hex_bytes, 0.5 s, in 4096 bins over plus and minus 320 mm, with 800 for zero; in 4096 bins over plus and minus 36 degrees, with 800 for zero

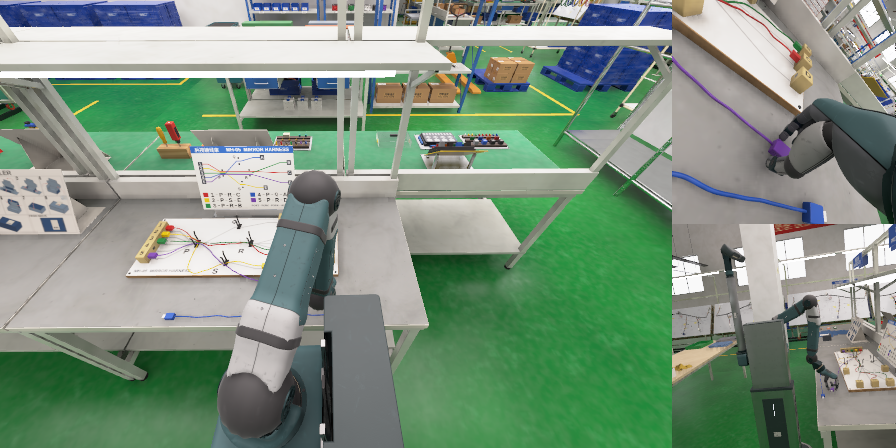R -29 874 468, 4 100 -1, 23 0 97, 19, tips 15 23 124, 16 70 125, 6 44 75. Base. Head -92 46. Camera 1709, 0 72 70, 100 0 0

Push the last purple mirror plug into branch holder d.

800800800800800800EE78008308008027C9801800800800800800800800800
